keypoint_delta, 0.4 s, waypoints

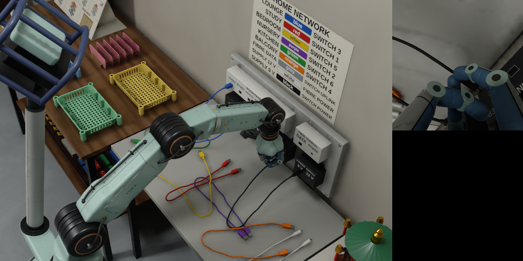R 259 1367 1239, 10 99 6, 81 -12 57, 12, tips 0 28 102, 7 -2 142, -6 -2 142. Base. Camera 1465, 0 70 72, 100 -1 0

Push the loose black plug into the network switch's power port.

R503497503496500498502499505t500500501i483497489m511501495 B500500500
